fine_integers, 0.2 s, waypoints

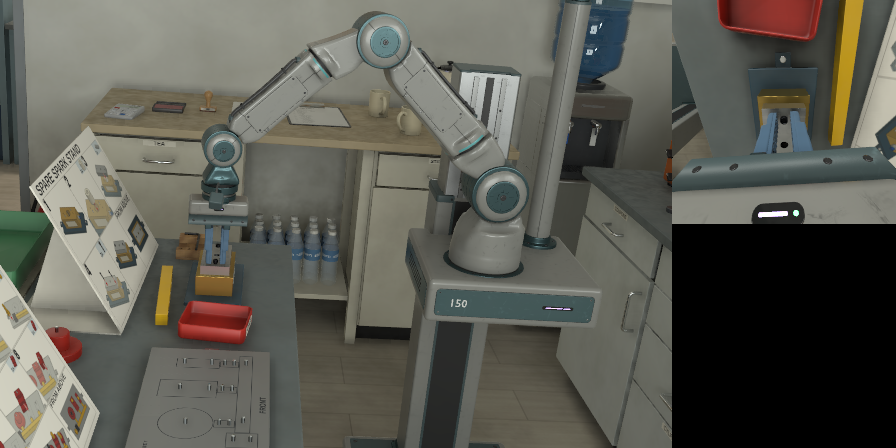R 119 -544 83, 0 -1 -100, 9 -100 1, 15. Base. Camera 1688 -459 734, -94 8 -34, 6 99 9
11942,-54440,8287,31279,1364,18,1549,0,0,0

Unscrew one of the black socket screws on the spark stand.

12014,-54423,8302,30446,-7323,56,1549,3,0,0
